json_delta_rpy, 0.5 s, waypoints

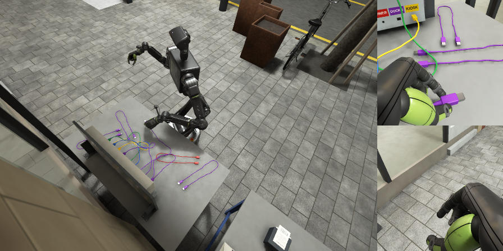R 401 -447 185, 41 45 -79, 74 -67 0, 18, tips 15 24 124, 15 70 125, 6 43 74, -10 40 66, -21 39 59. L 419 231 65, 20 -56 -81, -94 -34 0, 4, tips 16 -33 124, 16 -59 126, 7 -45 62, -10 -43 56, -22 -42 51. Base. Camera 485 1130 1310, -26 -51 -82, -93 36 8

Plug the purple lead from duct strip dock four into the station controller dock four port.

{"right": {"position": {"x": -0.2, "y": 0.1, "z": 0.2}, "thumb": {"thumb_x": -0.1, "thumb_y": 0.1, "thumb_z": 0.0}, "index": {"index_x": -0.1, "index_y": 0.0, "index_z": 0.0}, "middle": {"middle_x": -0.1, "middle_y": 0.3, "middle_z": -0.2}, "ring": {"ring_x": 0.0, "ring_y": 0.1, "ring_z": 0.0}, "little": {"little_x": 0.3, "little_y": -0.1, "little_z": -0.1}}, "left": {"position": {"x": 9.0, "y": 61.8, "z": 69.6}, "rotation": {"roll": 0.1, "pitch": 0.0, "yaw": 18.5}, "grip": 0.00, "thumb": {"thumb_x": 3.0, "thumb_y": -21.0, "thumb_z": -8.0}, "index": {"index_x": 4.0, "index_y": 20.0, "index_z": -8.0}, "middle": {"middle_x": 0.0, "middle_y": 0.0, "middle_z": -0.1}, "ring": {"ring_x": -0.1, "ring_y": -0.3, "ring_z": -0.2}, "little": {"little_x": 0.5, "little_y": 0.2, "little_z": 0.5}}, "base": {"forward": 0.2, "left": 0.0, "turn_left": 0.0}}
